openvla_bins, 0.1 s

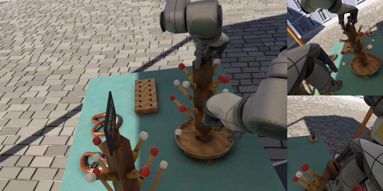R 185 -105 904, -12 68 72, 71 -45 54, 26, tips 13 20 134, 16 74 136, 7 49 68, -11 46 60. L 185 78 664, 12 63 77, 53 61 -59, 12, tips 15 -31 134, 16 -71 136, 7 -47 80, -11 -44 71. Base. Camera 772, -13 -83 -54

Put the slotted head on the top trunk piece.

128 128 128 128 128 128 64 128 126 128 128 129 127 128 128 128 128 128 128 128 128 128 128 128 128 29 128 128 128 128 128 128 128 128 128 128 128 128 128 128 128
